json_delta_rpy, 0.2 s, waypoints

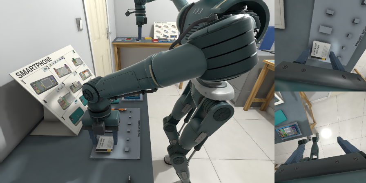R 360 -289 1131, 0 0 -100, 0 -100 0, 110. L 470 383 882, 0 -1 -100, -100 -1 0, 64. Base. Camera 347 716 1280, 3 -86 -50, -100 -3 0

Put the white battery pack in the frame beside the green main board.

{"left": {"position": {"x": 1.0, "y": 0.1, "z": -5.4}, "rotation": {"roll": 0.1, "pitch": -0.1, "yaw": -0.1}}}
